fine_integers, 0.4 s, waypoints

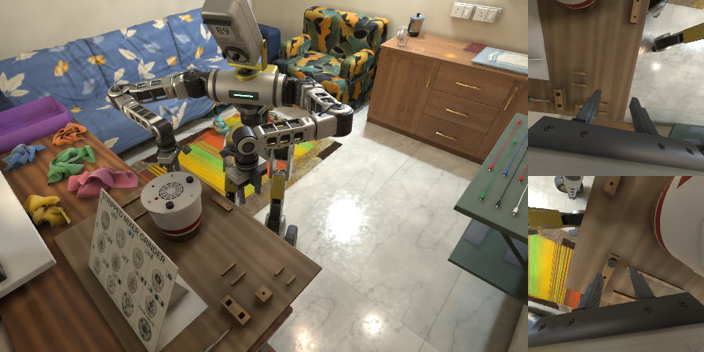R 314 -246 130, 0 0 -100, 99 14 0, 46. L 480 120 245, 0 0 -100, -82 58 0, 51. Base. Camera 1123 347 927, -72 -20 -67, -24 97 -3
31422,-24644,13044,20621,23698,7,4567,48033,12019,24457,14463,-27851,-35,5076,0,0,0

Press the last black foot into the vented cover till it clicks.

30334,-25866,7120,20618,23693,9,4710,48035,12025,24432,14465,-27854,-43,5076,-2,4,4
